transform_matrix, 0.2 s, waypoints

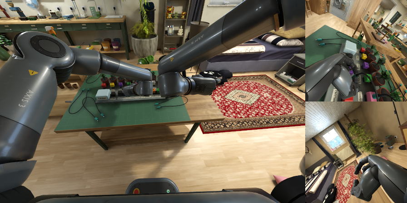R 502 -245 264, 83 -43 -35, -47 -88 -1, 5, tips 17 31 107, 25 62 109, 6 44 75, -13 40 66. L 675 135 87, 88 4 -47, 21 -93 30, 0, tips 17 -35 106, 25 -55 109, 6 -45 63, -14 -43 57. Base. Head -1 47. Camera 130 -2 527, 68 -2 -74, -3 -100 0
right matrix: 0.306 -0.467 0.829 0.502 -0.175 -0.884 -0.434 -0.245 0.936 -0.012 -0.352 0.264; gripper: 0.005; thumb: 0.017 0.031 0.107; index: 0.025 0.062 0.109; middle: 0.006 0.044 0.075; ring: -0.013 0.040 0.066
left matrix: 0.427 0.207 0.880 0.675 0.359 -0.932 0.045 0.135 0.830 0.297 -0.472 0.087; gripper: 0.000; thumb: 0.017 -0.035 0.106; index: 0.025 -0.055 0.109; middle: 0.006 -0.045 0.063; ring: -0.014 -0.043 0.057
base: 0.000 0.000 0.000
head: -0.026 0.828

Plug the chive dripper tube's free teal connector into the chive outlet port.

right matrix: 0.305 -0.465 0.831 0.501 -0.175 -0.885 -0.431 -0.244 0.936 -0.014 -0.352 0.264; gripper: 0.006; ring: -0.013 0.041 0.066
left matrix: 0.438 0.209 0.874 0.674 0.356 -0.933 0.045 0.136 0.825 0.292 -0.483 0.075; thumb: 0.022 -0.048 0.101; index: 0.024 -0.039 0.097; ring: -0.013 -0.043 0.057
base: 0.000 0.000 0.001
